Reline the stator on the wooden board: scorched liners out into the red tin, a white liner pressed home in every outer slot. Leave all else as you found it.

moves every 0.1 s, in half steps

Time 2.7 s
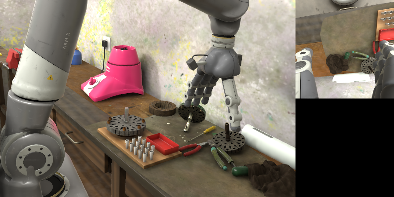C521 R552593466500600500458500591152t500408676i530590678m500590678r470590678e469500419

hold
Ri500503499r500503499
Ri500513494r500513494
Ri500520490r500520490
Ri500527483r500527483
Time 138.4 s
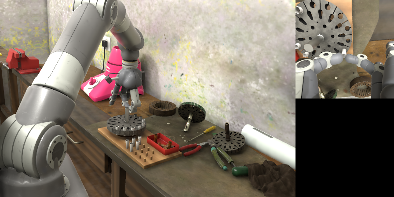C521 R490638568500600500454500589004t500484659i530605672m500511661r470595676e470531478

R500510500
R500510500
R498510500
R498512498
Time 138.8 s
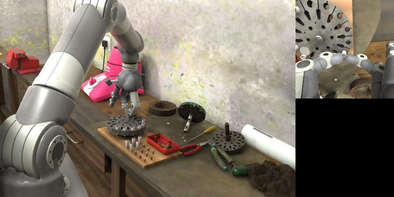C521 R490640568500600500454500589004t500484659i530605672m500511661r470595676e470532479

R498512498
R500510500
R500510500
R500516500
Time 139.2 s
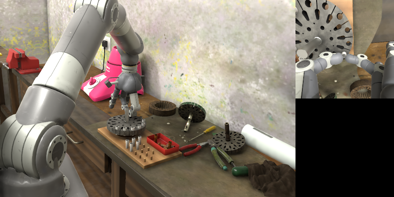C521 R490642568500600500454500589004t500484658i530605672m500511660r470595676e471532479

R498518500
R500500500
hold
hold
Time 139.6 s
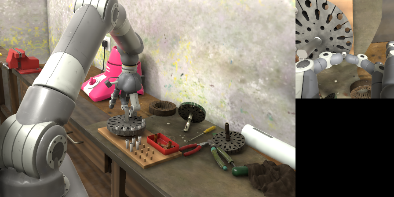C521 R490641568500600500453500589004t500484658i530605672m500511660r470595676e471532479

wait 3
Rt500505497i500501499
R500498500t500502499m500496498
R500496500t500499500i500501500m500501500
R500490500t500498500m500502500
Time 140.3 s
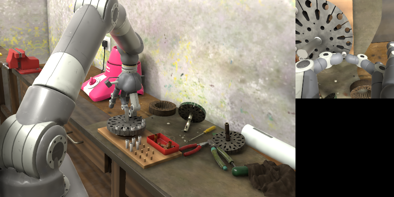C521 R490641568500600500454500589005t500484658i530606672m500512660r470595676e471532479

R500464500t500496500i500499501m500504500
R501440494500496500500t500493500i500506496m500509500r500511494
R505434465500480500500t500495500i500512491r500517491
R510442435498462500500i500511492r500520488
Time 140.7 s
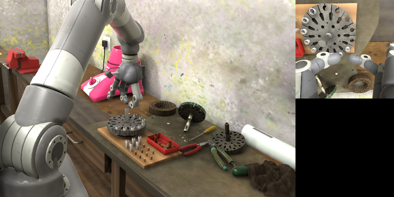C521 R490629563500600500444500583018t500478658i530611668m500520660r470608670e470526474

R513460412498450500500r500516489
R514482402500442500500r500513490
R516498396498438500500i500505496r500509493
R516506396498440500500i500505495
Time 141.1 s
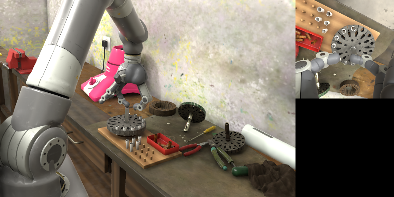C521 R494626541501600501414500551020t500477658i530619662m500521660r470623658e472514457

R514518400498442500500i500505495r500502498
R513530406498444500500i500505496
R509554431498458500500i500503497r500501499
R506572459498476502500i500503497r500503497
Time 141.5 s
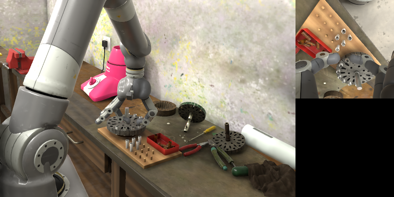C521 R496635524500600501401500516020t500477658i530619662m500521660r470622659e473508446

R502570482498490502500i500505496
R501554494i500503497
R500528498
Ri500505496
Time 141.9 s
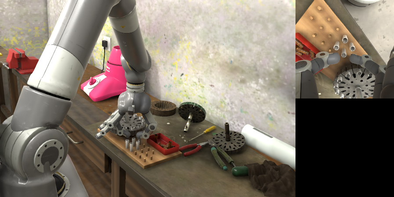C521 R496645522500600500401500514020t500477658i530617664m500521660r470622659e477511450

R500500500i500504497
hold
Rt500505500i500505495m500495500r500502498
R500506500
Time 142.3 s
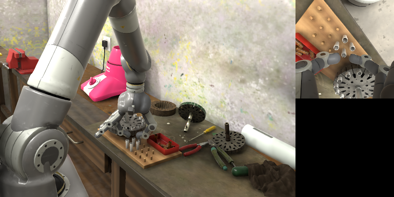C521 R496645522500600500401500514016t500479658i530622659m500519660r470622660e477511450

R502510500t500505500m500495500
R502508500t500504500m500495500
Rt500504500m500495500
Rm500495500
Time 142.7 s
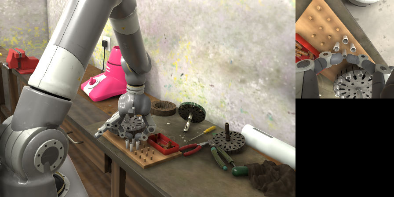C521 R497646522500600500401500514006t500484659i530624657m500513661r470621660e477512450

Rt500504499m500494499
Rt500501498i500499501m500497498
R500496500t500502497i500496504m500495496r500500499
R500476500i500494505r500498502
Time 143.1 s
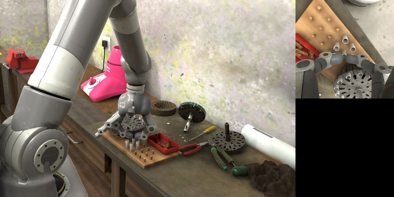C521 R497645522500600500401500514005t500483658i530623659m500512660r470619662e477512450

R496452504500498500500t500504498i500492506m500494497r500496503
R481436516500494500500t500505498i500492506m500493497r500496503
R463436532500488500500i500492506r500495503
R442454548500480500500t500506497i500492505m500492496r500497502
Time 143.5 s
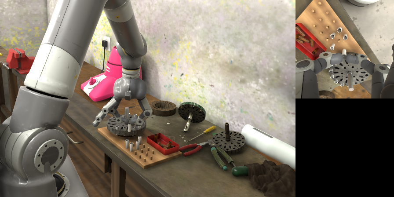C521 R491632527500600501400500507005t500484658i530613666m500512660r470609669e473508446

R432476559500476500500i500492505r500499501
R432496559498476500500i500492505r500501500e486514540
R443508550498480500500i500492505r500501499
R459516534500486500500i500492505
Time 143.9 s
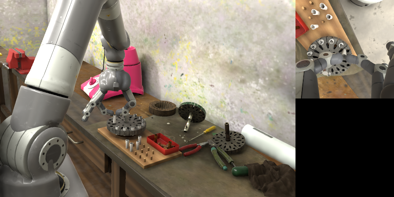C521 R477632539500600499400500491005t500484658i530603672m500512660r470607671e470511454

R478524518502492500500i500491504
R491518507502496500500
R498510502
R500504500
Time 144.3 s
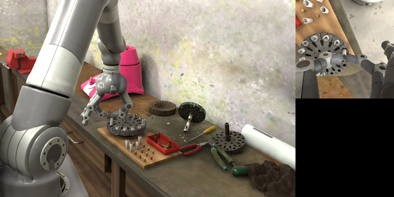C521 R475635541500600500401500488005t500484658i530595676m500512660r470604673e470513457

hold
hold
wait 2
R502500500
R502502498
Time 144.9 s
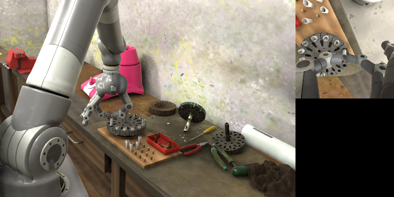C521 R475635541500600500401500488005t500484658i530595676m500512660r470604673e470513457

R502508498
R500510500
R500510500
R500510500
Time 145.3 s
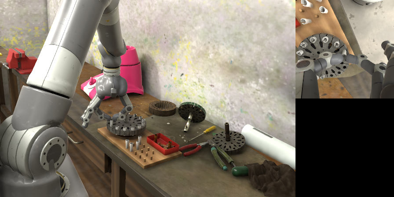C521 R475637540500600500401500488005t500484658i530595676m500512660r470604673e471514458

R500512500
R500512500
R500512500
R500510500
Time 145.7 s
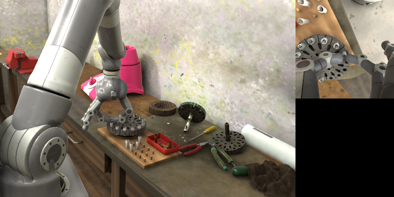C521 R475640540500600500401500488005t500484658i530595676m500512660r470604673e471515459

R500510500
R498510500
R500510498
R500512498
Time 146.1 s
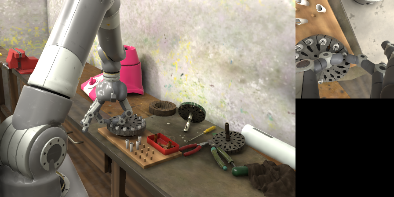C521 R475642541500600500401500488005t500484658i530595676m500512660r470604673e472515460

R500516498
R500518498
R500500500
hold
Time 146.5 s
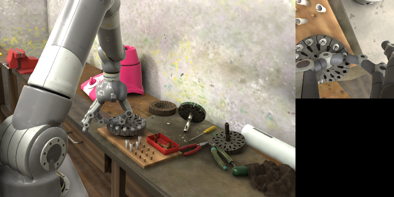C521 R475642541500600500401500488005t500484658i530595676m500512660r470604673e472515460

hold
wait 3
R500500498t500503498m500494497r500503498
R500498498t500501500m500498500r500501500
R500496498t500499500m500501500
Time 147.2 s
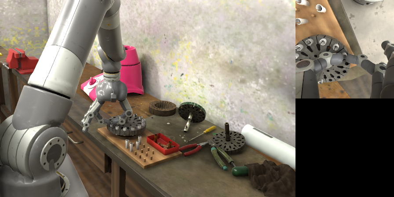C521 R475641541500600500401500488005t500484658i530595676m500512660r470603673e472515460

R502492498t500497500m500503500
R509478487500496500500t500496500m500504500r500500501
R519466472500490500500t500494500i500512494m500508500r500509494
R539474444500482500500i500520489r500512491
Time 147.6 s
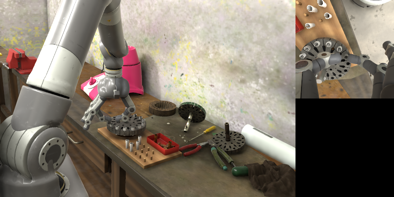C521 R478636536500600500402500483015t500479658i530601673m500518660r470608670e472513456

R555492422500474500500r500513490
R558512420500474500500i500514490r500511491
R549526431500478500500i500511491r500510492
R532538455498484500500i500509493
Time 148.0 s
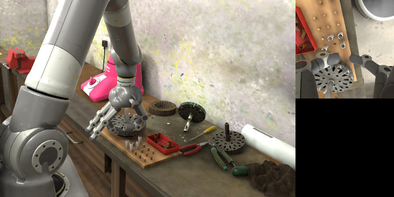C521 R490640520500600501406500465020t500477658i530620660m500521660r470622659e475508445

R516538478498492500500
R505524493i500503498
R502508498r500501499
R500500498
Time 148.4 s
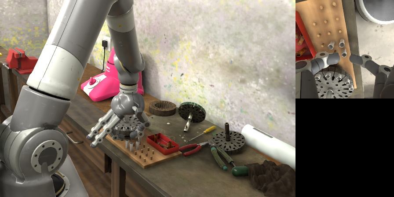C521 R491644518500600500407500463020t500477658i530625657m500521660r470624657e477509446

hold
Rt500504500m500496500
R500506500t500505500m500495500
R500512500t500505500m500495500
Rt500504500m500495500
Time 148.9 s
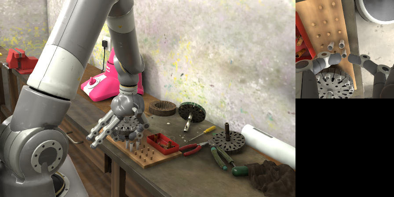C521 R491646518500600500407500463012t500481658i530625657m500516660r470625657e477510447

R500502500t500503500m500495500
Rt500503500m500495500
Rt500504500m500495500
Rt500504500m500495500
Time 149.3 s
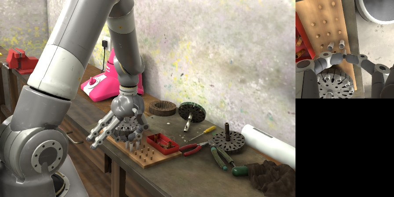C521 R491646518500600500407500463005t500484659i530625657m500512661r470625657e477510447

R500496500t500501498i500499501m500497498r500499501
R500470500t500502497i500496504m500494496r500494505
R498440504500498500500t500504496i500493506m500492494r500493506
R482422526500490500500i500492507m500493496r500492506
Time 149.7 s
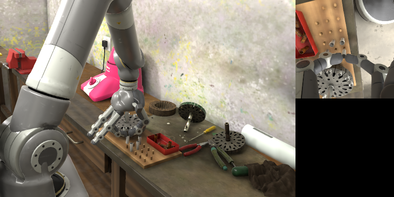C521 R491639519500600500407500462004t500483658i530621661m500511660r470620661e475508443

R465426554500482500500t500506497i500490507m500492496r500492506
R450450579500476500500i500493505r500492506
R443476590500474500500i500494504r500492505
R443500590498474500500i500492505r500492505
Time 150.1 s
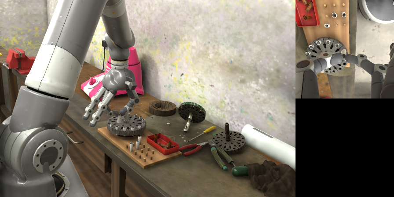C521 R481628534500600500415500448004t500483658i530610668m500511660r470611668e473509448

R448516582500474500500r500492505e503538568
R463530556502482500500i500494503r500492505e499530552
R481536530502490500500i500495502r500492505
R493526511i500495502r500494503
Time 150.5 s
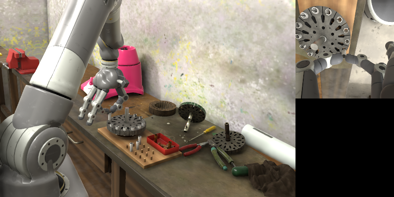C521 R472633547500600499423500436004t500483658i530602673m500511660r470601674e474517460

R498512502i500494503
R500504498
Ri500496502r500498501
hold
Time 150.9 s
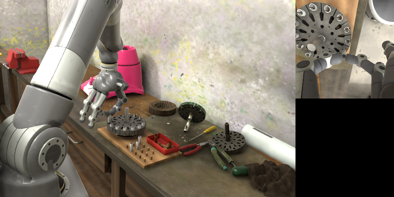C521 R472635547500600500423500436004t500483658i530596676m500511660r470596676e474517461

hold
R500500500
R500504500
R500510500
R500512500
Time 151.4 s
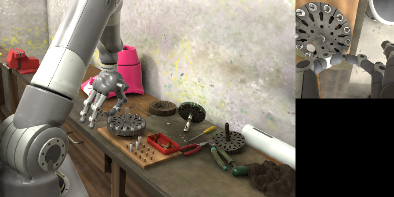C521 R472636547500600500423500436004t500483658i530595676m500511660r470596676e475517461

R500512500
R500510500
R500510500
R500510498
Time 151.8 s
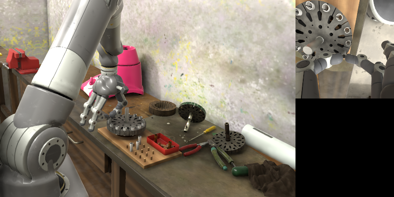C521 R472639547500600500423500436004t500483658i530595676m500511660r470596676e475518463

R500510498
R500510500
R500512500
R500512500
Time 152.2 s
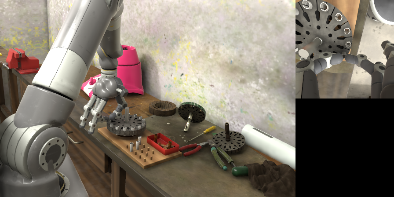C521 R472641547500600500423500436004t500484658i530595676m500511660r470596676e476519463

R500512500
R500514500
R500518498
R502520496
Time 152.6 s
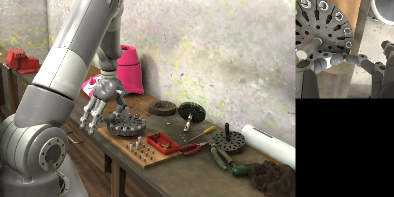C521 R472642547500600501423501436005t500484657i530595676m500512660r470596676e476520464

R500500500
R500498500
hold
hold
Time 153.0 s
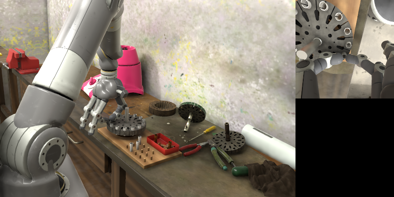C521 R472642547500600500423500436004t500484658i530595676m500512660r470596676e476520464

hold
hold
R500500498t500504498m500494497
R502498498t500501499m500498499
R502496498t500499500m500501500
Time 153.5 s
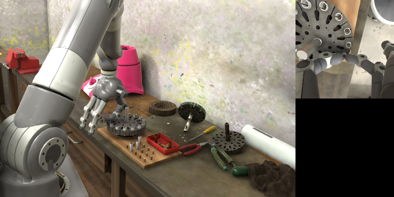C521 R472641547500600500423500436004t500484658i530595676m500512660r470596676e476519464

R500490498t500497500m500503500
R500470500t500496500m500504500
R502448500t500494500i500512494m500508500r500512493
R515430488500502500500i500519489r500517490
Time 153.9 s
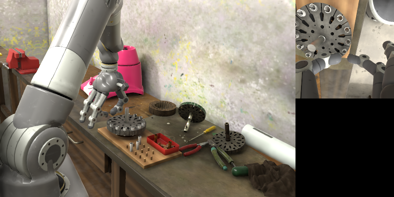C521 R473633547500600500423500436015t500479658i530601673m500517660r470601673e475517461

R530426477i500522486r500517490
R554444460500506500500i500515489r500516489
R573472448500508500500i500511491r500513490
R583494442498508500500i500507494
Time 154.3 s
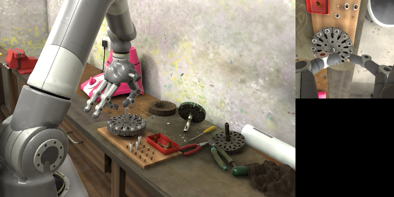C521 R486623537500600501420501440020t500477658i530621660m500520660r470621660e475511450

R583510442498508500500r500505496
R575532446500508500500
R566552453500508500500i500501499r500501499
R539566472
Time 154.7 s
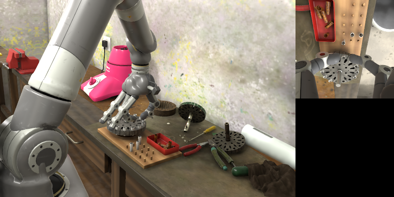C521 R501632527500600500417500444020t500477658i530624657m500520660r470624658e480510445

R513574491
R502564498r500503497
R500546500
R498524500
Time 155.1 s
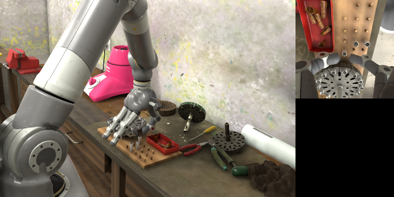C521 R502644526500600500417500444020t500477658i530624657m500520660r470622660e485514449

hold
hold
hold
R500506500t500504500m500496500r500503497
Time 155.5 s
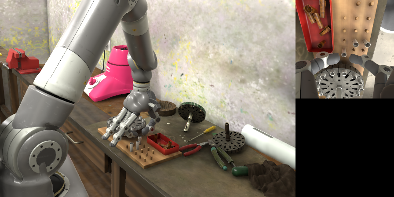C521 R502644526500600500417500444020t500477658i530624657m500520660r470622659e485515450

R502512500t500505500m500495500
Rt500505500m500495500
R500502500t500504500m500495500r500503497
Rt500504500m500495500
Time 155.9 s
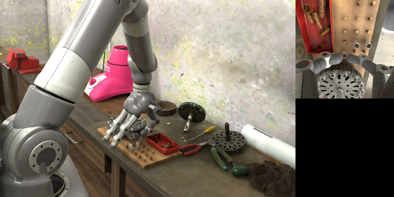C521 R502646526500600500417500444008t500482658i530624657m500514660r470621660e485515450

Rm500495500
Rt500504500m500495500
R500494500t500500499m500498499
R500470500t500502498i500497503m500496497r500502498
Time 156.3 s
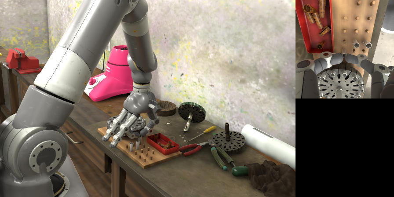C521 R502645526500600500417500444004t500484659i530624657m500511661r470621661e485515450

R498442502t500503497i500494505m500493495r500498502
R480422518500506500500t500504497i500493506r500494505
R460422538500512500500t500506497i500492506m500492496r500492506
R440440560498518500500i500492506r500492506
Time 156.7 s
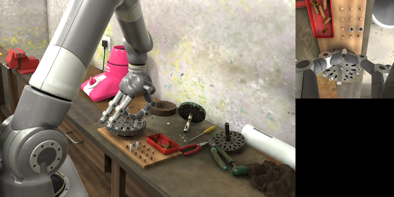C521 R496629532500600501414501450004t500483658i530616664m500511660r470614666e480511447

R427462572498522500500i500492506r500494504e470508541
R421482578500524500500i500492505r500495503
R421496578500524500500t500505497i500492505r500495503
R429512569500522500500i500492505r500494503
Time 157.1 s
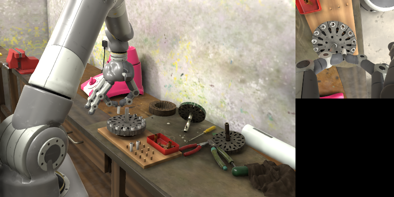C521 R479625549500600499406500466004t500484658i530606670m500511660r470607671e474514458

R439528558502518500500i500492505r500494503
R463540534502510500500i500491504r500494503
R489544509i500494503r500494503
R502530500502500502500i500495502r500494503
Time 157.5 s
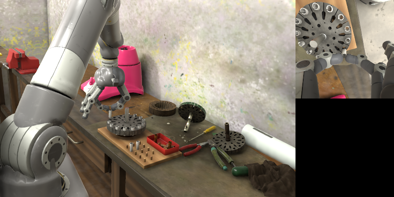C521 R472634555500600499404500473004t500484658i530597675m500511660r470599674e472520466

R502514498
Rr500496501
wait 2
R500500500
R502502502
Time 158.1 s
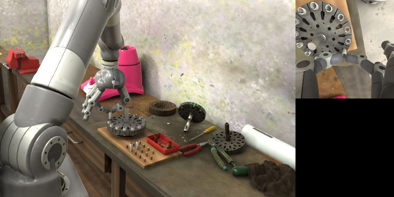C521 R472635555500600500404500473004t500484658i530595676m500511660r470594676e473521467

R502504502
R500508500
R500510498
R500512498
